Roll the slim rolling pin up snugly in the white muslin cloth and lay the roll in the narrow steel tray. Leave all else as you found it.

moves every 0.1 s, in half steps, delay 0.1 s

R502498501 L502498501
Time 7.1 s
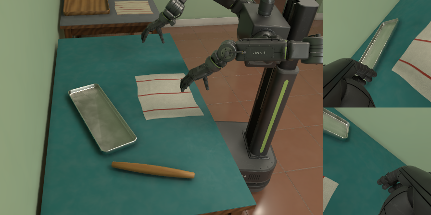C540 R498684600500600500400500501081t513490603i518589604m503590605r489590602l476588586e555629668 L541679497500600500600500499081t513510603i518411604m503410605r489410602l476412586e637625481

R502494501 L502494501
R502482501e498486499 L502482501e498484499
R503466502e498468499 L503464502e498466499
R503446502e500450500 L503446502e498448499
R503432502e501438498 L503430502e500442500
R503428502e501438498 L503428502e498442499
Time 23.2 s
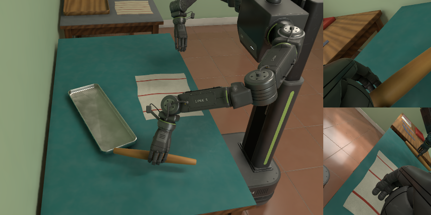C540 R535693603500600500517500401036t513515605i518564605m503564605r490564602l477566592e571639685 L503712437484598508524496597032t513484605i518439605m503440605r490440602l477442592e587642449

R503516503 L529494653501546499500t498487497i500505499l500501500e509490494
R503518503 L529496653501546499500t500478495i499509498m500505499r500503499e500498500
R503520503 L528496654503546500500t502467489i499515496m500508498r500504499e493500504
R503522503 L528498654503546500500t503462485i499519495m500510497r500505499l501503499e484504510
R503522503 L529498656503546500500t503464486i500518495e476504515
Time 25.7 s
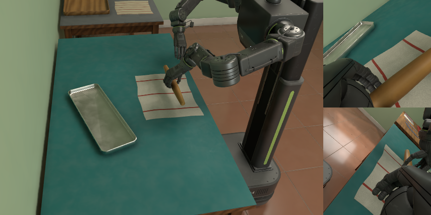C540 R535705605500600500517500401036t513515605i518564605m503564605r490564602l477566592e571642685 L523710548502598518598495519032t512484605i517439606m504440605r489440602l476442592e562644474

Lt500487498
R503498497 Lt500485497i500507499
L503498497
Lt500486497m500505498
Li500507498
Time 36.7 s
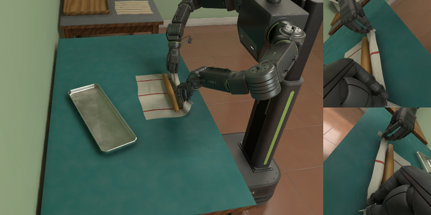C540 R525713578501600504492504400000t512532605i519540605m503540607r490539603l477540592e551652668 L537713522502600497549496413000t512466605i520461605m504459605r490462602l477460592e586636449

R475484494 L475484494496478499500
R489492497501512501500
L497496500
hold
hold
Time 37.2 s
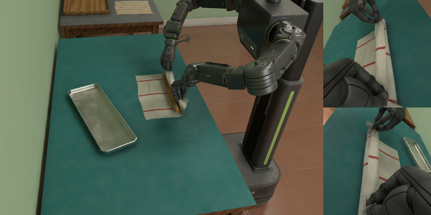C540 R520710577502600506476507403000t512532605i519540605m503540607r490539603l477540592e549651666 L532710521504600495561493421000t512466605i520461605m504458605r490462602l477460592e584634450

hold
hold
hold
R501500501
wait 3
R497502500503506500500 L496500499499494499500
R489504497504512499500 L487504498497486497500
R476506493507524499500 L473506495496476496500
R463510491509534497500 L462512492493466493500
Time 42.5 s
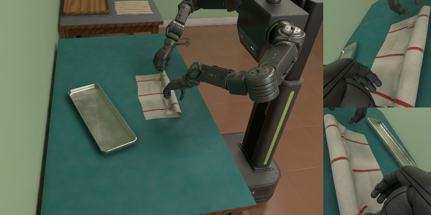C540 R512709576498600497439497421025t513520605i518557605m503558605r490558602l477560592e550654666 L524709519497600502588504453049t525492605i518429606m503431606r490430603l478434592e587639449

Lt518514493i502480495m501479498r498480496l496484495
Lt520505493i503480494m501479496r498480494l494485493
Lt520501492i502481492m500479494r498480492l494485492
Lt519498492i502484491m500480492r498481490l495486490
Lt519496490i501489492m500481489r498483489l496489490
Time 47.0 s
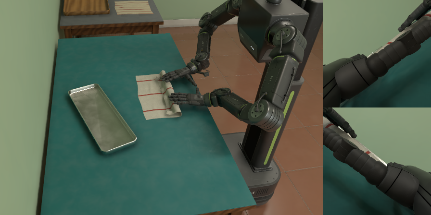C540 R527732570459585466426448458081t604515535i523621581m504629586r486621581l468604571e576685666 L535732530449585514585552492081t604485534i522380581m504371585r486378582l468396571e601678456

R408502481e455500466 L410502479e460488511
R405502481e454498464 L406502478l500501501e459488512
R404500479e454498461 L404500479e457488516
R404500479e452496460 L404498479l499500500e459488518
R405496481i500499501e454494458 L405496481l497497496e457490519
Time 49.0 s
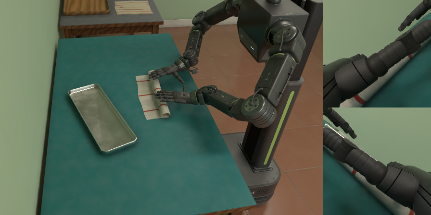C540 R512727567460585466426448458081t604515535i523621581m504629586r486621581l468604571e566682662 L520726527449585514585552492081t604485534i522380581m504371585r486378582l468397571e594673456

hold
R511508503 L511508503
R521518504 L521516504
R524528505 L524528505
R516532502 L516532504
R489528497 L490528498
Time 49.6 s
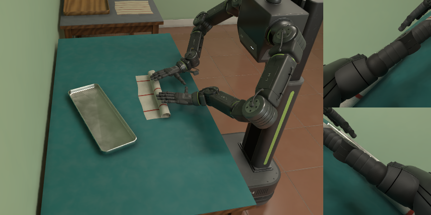C540 R515729567460585466426448458081t604515535i523621581m504629586r486621581l468604571e568683662 L523729528449585514585552492081t604485534i522380581m504371585r486378582l468397571e595674457

R461520491 L462520492
R437510487e469502471 L437510487e469496514
R422506484e461498466 L421504482e462490515
R414502481e457494461 L414502481e457490519
R411502481e457494458 L411500481e459490521
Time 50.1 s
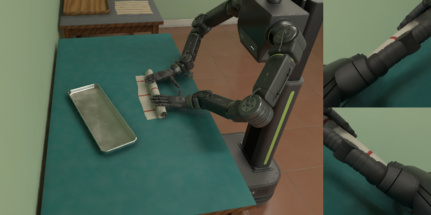C540 R506732565459585466426448458081t604515535i523622580m504629586r486621581l468605570e565685658 L514732526449585514585552492081t604485534i522379581m504371585r486378582l467396570e592675459

R411500481e457494456 L411498481e459492524
R411498481e458492454 L413498479e459492526
R413496482e458492451 L411496481e457492528
R415494482e460490453 L417494481e460492528
R432488485e465488461 L432486485e466490522
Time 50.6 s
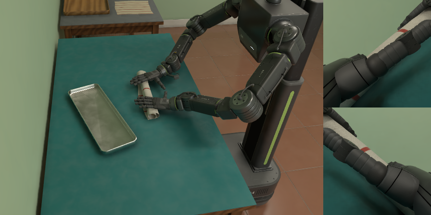C540 R488733561460585467426448458081t604515535i523621581m504629586r486621581l468604571e557683650 L496733522449585514585552492081t604485534i522380581m504371585r486378582l468397571e585674463

R453478490e471484476 L453478490e476486512
R482458496e479476498 L482458496e486476494
R507438501e484466521 L507440501e496466479
R532420507e490458541 L534420506e506456463
R551410512e495454549 L551412509e515452458
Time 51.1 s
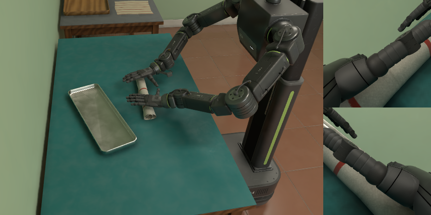C540 R481726560460585466426448458081t604515535i523621581m504629586r486621581l468604571e552680647 L490726521449585514585552492081t604485534i522380581m504371585r486378582l467397571e580670465

R554418512e499460545 L554418512e516456462
R548434509e501468535 L547434510e513464470
R531458506500500500500e500480523 L532458507
R517478503
hold
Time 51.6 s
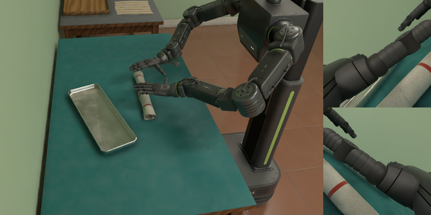C540 R489714562459585467426448458081t604515535i523621581m504629586r486621581l468604571e551673655 L498713522449585514585552492081t604485534i522380581m504371585r486378582l467397571e583662458

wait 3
L501498501
hold
R500496500
L501498501
hold
R503498500
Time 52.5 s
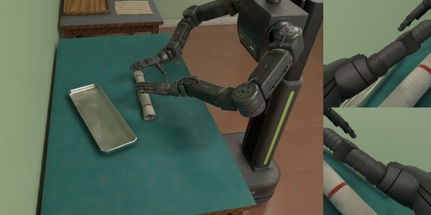C540 R490713562459585466426448458081t604515535i523621581m504629586r486621581l468604571e551672656 L498712523449585514585552492081t604485534i522380581m504371585r486378582l467397571e583662457

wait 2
R503498503 L501498501
R506498506 L503498506 B502501501
R508498511500502500500 L507498510 B504501503
R513500516 L511498517500502500500 B506502505
R517500523500504500500 L514500523 B508502507
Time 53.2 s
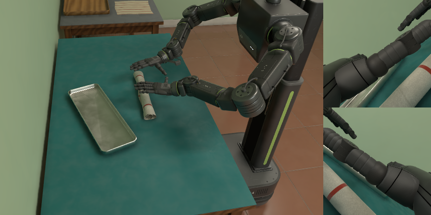C540 R490712561459585466426448458081t603515535i523621581m504629586r486621581l468604571e551672656 L498712522449585514585552493081t604485534i522380581m504371585r486378582l467397571e582662457

R522500532 L518498530500504500500 B510503508
R526498536500504500500 L519498534500504500500 B511504509
R528500542500506500500 L521498540500506500500 B512505510
R534500545500506500500 L525498545500506500500 B514505511
R536498548500506500500 L529500547500506500500 B515505512
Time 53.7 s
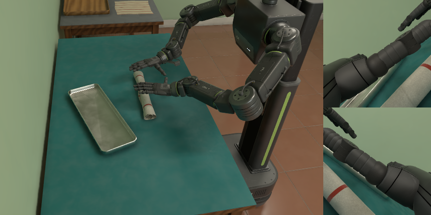C540 R489712560460585466426448458081t603515535i523621581m504629586r486621581l468604571e547672656 L498712521449585514585552493081t604485534i522380581m504371585r486378582l467397571e580663454

R537500553500506500500 L529500550500506500500e486510518 B515505512
R538500555500506500500 L531500553500508500500e486508518 B515505513
R540498555500506500500 L530498553e486510517 B516505513
R541500554500506500500 L530498553500508500500e486512517 B516505513
R539500553500506500500 L528500552e487514519 B516506512
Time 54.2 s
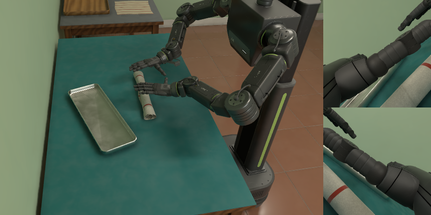C540 R489712560460585466426448458081t604515535i523621581m504629586r486621581l468604571e543669656 L498712521449585513585552493081t604485534i522380581m504371585r486378582l467397571e576665450

R538500552500506500500 L529500551500506500500e487514519 B515505512
R537498550500506500500 L529498549501506502500e488512517 B514505512
R534498547500506500500 L528498544500506500500 B513504511
R530498542500506500500 L524498540500506500500 B512504509
R528498537 L521498537500506500500 B510503508
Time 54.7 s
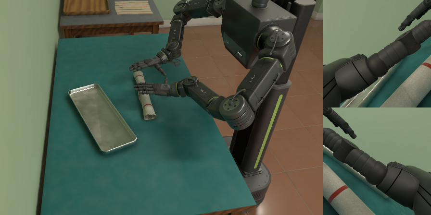C540 R489712560460585466426448458081t603515535i523621581m504629586r486621581l468604571e538665656 L498712521449585513585552493081t604485534i522380581m504371585r486378582l467397571e572668447

R521500532500504500500 L519500531 B508503507
R521500524 L515498524 B506502505
R514498519 L513498518500502500500 B505502503
R511498512
L505500506
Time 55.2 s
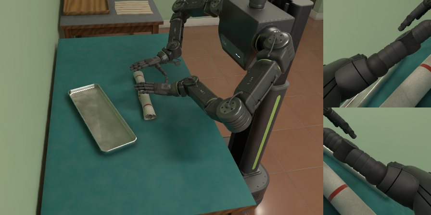C540 R490712561460585466426448458081t603515535i523621581m504629586r486621581l468604571e536662656 L498712522449585513585552493081t604485534i522380581m504371585r486378582l467397571e570670446

hold
hold
hold
hold
R500498500502504496500t497494513i498487512m500482514r502481516l504494507 L499498498499496496500t497506513i498513512m500519514r502519515l504506507
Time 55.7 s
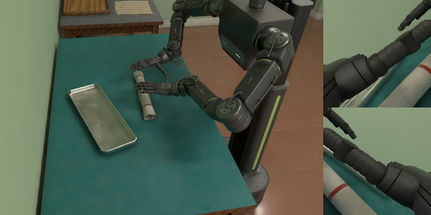C540 R490712562460585466426448458081t603515535i523621581m504629586r486621581l468604571e537662657 L498712522449585514585552493081t604485534i522380581m504371585r486378582l467397571e569670446

R497496500506508491500t483484537i495458524m500452519r504460521l509478518 L499496498500492490500t483516538i495542524m500548520r504540521l509521518
R493494500511514482500t462481553m500454515r504462517l508477517 L495494496497486480500t461519554m500546516r504539516l508522517
R490494500517520475500t439488552l504484510 L492494496496480471500t439512552m500529505
R488492501521524467500t425500534m500495500r500493501 L489492495494476462500t425500534m500505500r500507501
R487492499523528463500t446502515m499500500r500498500 L486492495494474458500t450492517i500509501r500502500
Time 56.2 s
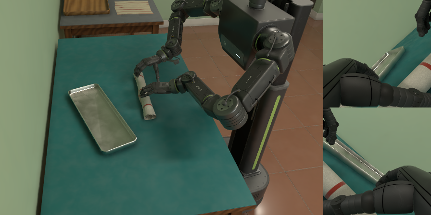C540 R489712562464589472420455461074t567495589i518581605m504581605r490581602l476582589e535662655 L498712522456589510589545498073t566505590i517419605m504419606r490419602l476418589e567669448

R486492501524530462500t473508505i500492501m500497500 L486492495494472455500t471503503i500501500m500502500l500498499e449470535
R486494501524530462500t491499500i500499500m500497500 L486492495495472456500t491501499l501499500e448468538
R488500501524526465500t497502500i500499500m500499500 L489500495495474459500t496501499l501500500e450464537
R490510500520522470500t499519500i500492500m500495500 L492510496495476466500t499498499i500498500e455462533
R494526499515516479500t500498499i500502500m500500501 L495526496497484475500t500497500i500501500e464466526
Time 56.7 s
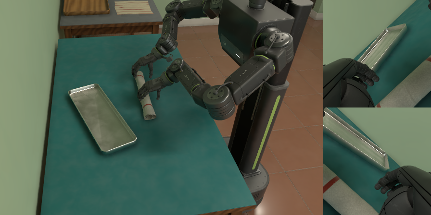C540 R486712563485599493405484474065t513500605i518576605m503579605r490580602l476580590e527663648 L495712521484599501598516515068t513502605i517422605m504421606r490421602l477419589e558663454

R497538500509510486500t500500499i500501500m500499500 L498540497497490485500t501480501i500511501m500506500e472472523
R500548500t500492499i500506500m500502500l501499501 L499548498t500499500i500499500m499500500e479480518
R502550499i500503500 L500550497i500496500m500498500l500502501e483484515
R503542500l501500500 L500540497e490492510
R502532499m500501500l500501500 L502530499l500501501e494500509
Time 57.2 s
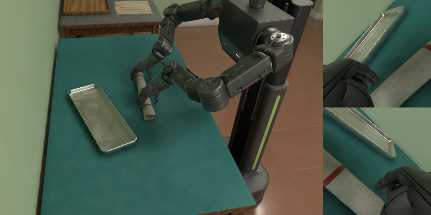C540 R486720563494600499402494479064t512501605i518578606m503578605r490580602l477579590e524666643 L495720520493600498598507521064t513498605i517422606m503422606r490421602l477421590e552658458

L502518499l500499500
hold
hold
hold
hold
hold
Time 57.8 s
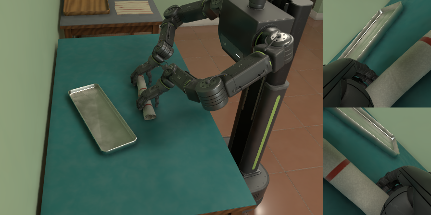C540 R486723563494600499402493479065t512501605i518578606m503579605r490580602l477580590e525668643 L495723520493600498598507521067t513500605i517421606m504421606r490421602l476420590e551658459

hold
L503498498
hold
L503500498
L503500498
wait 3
Rt500504500i500496500m500494500r500495500l500495502 Lt500495500i500504500m500505500r500506500l500505502
Rt500509500i500490500m500489500r500490500l500489502 Lt500489500i500510500m500511500r500512500l500510502
Rt500510500i500490500m500488500r500489500l500488501 Lt500489500i500510500m500512500r500513500l500512501
Rt500509500i500490500m500488500r500489500l500489500 Lt500489500i500510500m500512500r500512500l500512500
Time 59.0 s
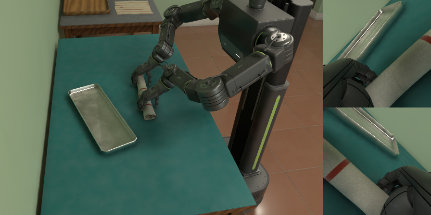C540 R486723563494600499402493479052t513506605i518571606m503571605r490572602l477571592e525668643 L495723520493600498598507521052t513493605i517428606m504429606r490430602l477428592e552658459

Rt500509500i500489500m500489500r500488500l500491500 Lt500490500i500511500m500512500r500510500l500510500
Rt500509500i500494500m500495500r500495500l500496500 Lt500490500i500510500m500506500r500505500l500505500
Rt500508500i500494500m500496500r500494500l500497500 Lt500497500m500505500r500504500l500503500
Rt501517495i500488497m500493498r500491500l500493500 Lt500496500
Rt504533486i499478493m500487496r500490500l500491500 Lt501484495i500510497m500507498r500507500l500506500
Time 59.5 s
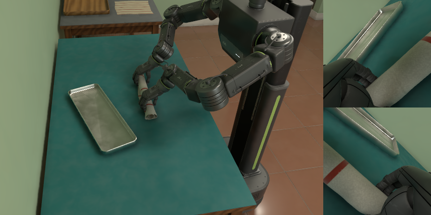C540 R486723563494600499402493479030t513518605i518560606m503560605r490561602l477561592e525668643 L495723520493600498598507521028t513481605i517441606m504441606r490441602l477439592e552658459

Rt505538482i499476491m500486495r500491499l500492500 Lt503469488i500518494m500510496r500508500l500508500
R503494500t503531488i499482494m500489497r500493497 L502494499t503471489
R503486500t502522493i500487496m501492498r501493498 L502484499t502483495i499510498m500504499l501503499
R502470499t501516496i500491498m501494499r501496499 L502470499t500495499i499503500m500500501r500504500l501503499e495476494
R502452499t501512498i500493499m501495500r500497499 L500452500t500504501i500499501m500497502e488454494
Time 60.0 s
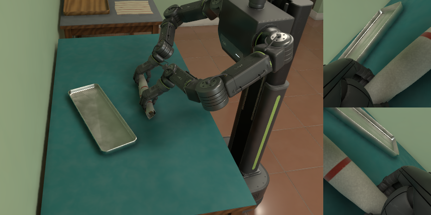C540 R486722563494600499403493478021t513520604i517554604m503554605r489554603l476555592e525668643 L495722520493600498598507520014t513474603i518447604m504449603r490447603l476442592e552658459

R495440494t500510498i500495499m500496499 L494440495m500498501r500504499l500501500e484436495
R485436486500500503500t500508499i500495499m500497499r500498499 L488438487500498500500e484426495
R464446472499498506500t500507499i500497499 L473446473500494503500e488432494
R444460454498492507500t500506500i500497500m500498500 L457460457499490506500e496450491
R425474438499490508500t500506500i500498500m500499500r500499500 L443474443499486508500r500502500e500472493
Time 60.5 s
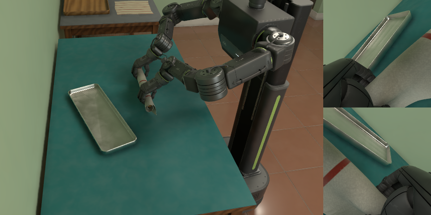C540 R482712561492600498403492478023t513518604i517553605m503553605r489554602l477554592e523665643 L492712518492600498597508522020t513479604i518446605m504447605r489450602l477443592e549647458

R412482428499486508500t500505500 L434482434497484510500e502486493
R407488424497486510500t500504500i500499500 L429488430495484511500e502494496
R403492422495484511500t500505499i500498500 L428490429495484511500e500502500
R403494422495484511500 L428494429495484511500t500498500e498504504
R403496422497484512500m500498500 L428496429495484511500e500510503
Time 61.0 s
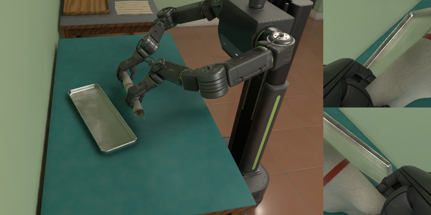C540 R467710549488599496405487470024t513517605i518553606m503553605r489554602l477553592e516666631 L480710507487599496594513530020t513479604i518446605m504447605r489450603l477443592e549644456

R405496421497484512500 L428496429495484511500e495518511
R405498421497484512500 L426498430495482511500e495516514
R404496419494484512500 L428498432495482511500
R403498422494484512500 L429500433495482511500
R403496422494484512500 L429498433495484511500
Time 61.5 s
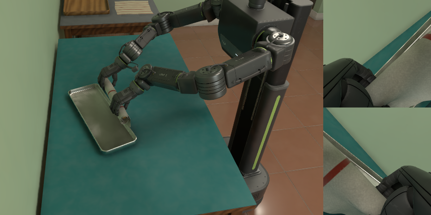C540 R446709532482598492411480459023t513517605i518553606m503552606r489553602l477553592e509666615 L464709492481598491589521541021t513480604i518446605m504447605r489450603l477443592e549646458

R408498426495484511500e481480390 L431498436495484511500
R422498433494486509500e486478393 L440498442495486511500
R438496449496490508500e491478410 L455498456496488508500
R460496465498494507500 L470498470
hold
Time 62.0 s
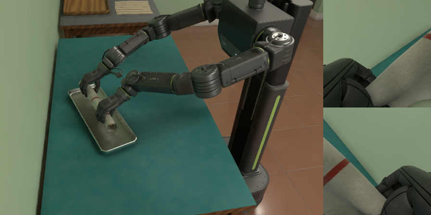C540 R429710519478597487416474452023t513517605i518553606m503552606r489553602l477553592e506663596 L451710480477596487583527548021t513479604i518446605m504447605r489450603l477443592e546648464

R492496493
hold
R501498502498500501500
R503498500
hold
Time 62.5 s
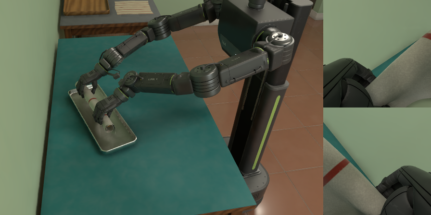C540 R427709517476596486417473451023t513516605i518553606m503552606r489553602l477553592e506662591 L450709479476596486583527549020t513479604i518446605m504447605r489450603l477443592e545649465

hold
hold
hold
R504508502 L504506502
R508518504 L508518504
R515532507 L513532508
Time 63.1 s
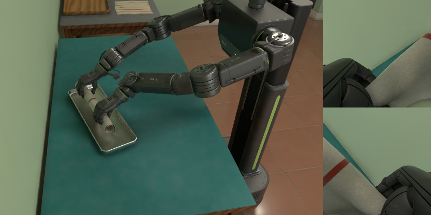C540 R427710517476596486417472451024t513516605i518553606m503552606r489553602l477553592e506662592 L450710479476596486583528549020t513479604i518446605m504447605r489450603l477443592e545649465

R520542510 L520542510
R528542514 L528542514e502520503
R534536520 L533536518
R535528521 L537530520
R535524521 L537526520
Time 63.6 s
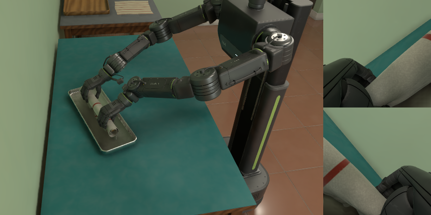C540 R430717519476596486417472451024t513516605i518553606m503552606r489553602l477553592e507667594 L453717481476596486583528549020t513479604i518446605m504447605r489450603l477443592e546653465

R529518516 L529520516
R522514513 L521514512
R515508507 L515508507
hold
hold
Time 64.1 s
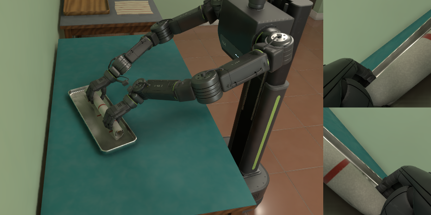C540 R436721522476596486417472451024t513516605i518553606m503552606r489553602l477553592e509670600 L458721484476596486583528549020t513479604i518446605m504447605r489450603l477443592e547655464

L503498500
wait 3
R503498500m500499499 L503498500
Rt500502500i500504500m500504500r500504500l500504501 Lt500502501i500496501m500495501r500495500l500496501
Rt500495500i500513500m500514500r500512501l499514501 Lt500510501i500487501m500487501r500487500l500491501
Rt500490500i500519500m500517500r500517500l499519500 Lt500514500i500482500m500482500r501482500l500484500
Rt500489499m500516499r500512500l500514499 Lt500513499i500485499r500482499l501488499
Rr500509499l501508498 Lt500511499m500492499r500488499
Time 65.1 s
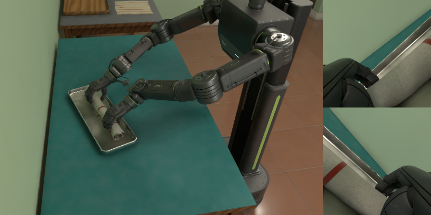C540 R436721522476596486417472451039t513512605i518565606m503564606r489564603l476566594e509670600 L458721484476596486583528549039t513486605i518435606m504435606r489438603l476433593e547655464

Rl501504499 Lt500509499m500497500l500497499
Rt500497500
Lt500506499
Lt500505500
R501498502 L503500500
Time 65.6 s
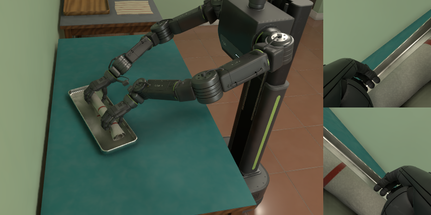C540 R436721522476596486417472451055t513506604i518572606m503573605r489573602l477575592e509670600 L458721484477596486583527549056t513495604i518427605m504427605r489426602l477425592e547655464

R501490502 L503492500
R501476502 L503478500
R504454502 L506456501
R510434507500498500500t500501500 L511434502t500498500e502462479
R523424521503498498500 L531422505502500499500t500496500e508454467
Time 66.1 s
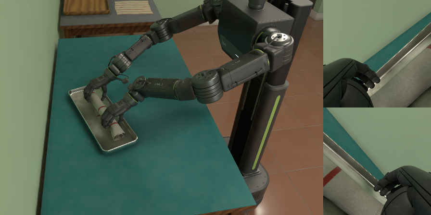C540 R436717522476596486417472451056t513504604i518572606m503573605r489573602l477575592e509669601 L459717484476596486583528549060t513499604i518427605m504427605r489426602l477425591e547653463

R535420541504500495500 L553420508502500496500e515450457
R553424563504500492500 L582426514504500492500e527452446
R569432581506500491500 L603432519506500491500e532448442
R576440591506500488500e512462608 L615440522507500490500e534434448
R576446591506500488500 L615446522506500488500e527418456
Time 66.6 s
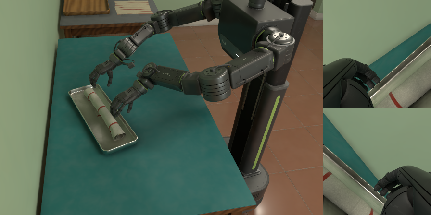C540 R442704530479597488416476451055t513505604i518573606m503573605r489573602l477575592e508663614 L469704486479597487583525549056t513495604i518427605m504427605r489426602l477425591e551644454

R563458576e511468566 L599458517505500489500e518414474
R549468556504500492500 L575468512503498490500e512424486
R530482535 L546482506502498493500e505452496
Le501470502
hold
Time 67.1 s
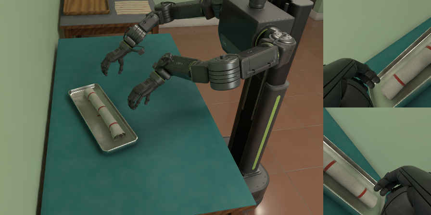C540 R454696544484598491415482450055t513505604i518573606m503573605r489573602l477575592e511658629 L486696490484598490584519550056t513495604i518427605m504427605r489426602l477425591e555630448

hold
hold
hold
hold
L503500500
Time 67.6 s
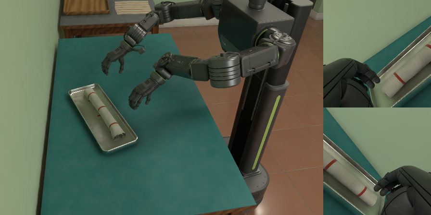C540 R454696545485598491415483450055t513505604i518573606m503573605r489573602l477575592e511658630 L487696489485598491584518551056t513495604i518427605m504427605r489426602l477425591e555628448

hold
hold
hold
hold
hold
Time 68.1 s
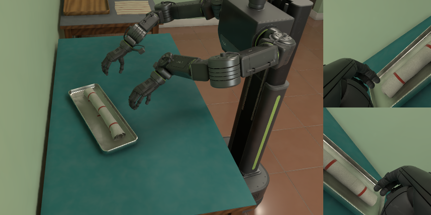C540 R454696545485598491415483450055t513505604i518573606m503573605r489573602l477575592e511658630 L487696489485598491584518551056t513495604i518427605m504427605r489426602l477425591e555628448

done
